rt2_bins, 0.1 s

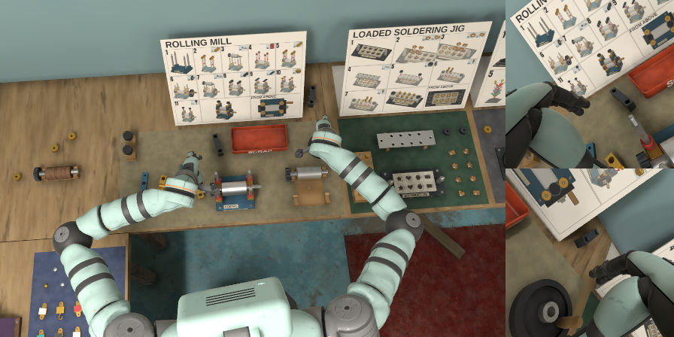R 620 -293 72, -2 -21 -98, 99 -11 0, 81, tips 13 -10 103, 18 88 105, 3 89 105. L 506 84 152, 2 -21 -98, -99 -12 0, 81, tips 13 11 103, 18 -89 104, 4 -90 106. Base. Camera 99 -22 1364, 32 -3 -95, -8 -100 1

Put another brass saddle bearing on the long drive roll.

0 128 128 128 128 128 128 0 128 128 128 128 128 128 128 128 128 127 137 114 117 126 135 2 128 128 128 128 128 128 128 128 128 128 128 128
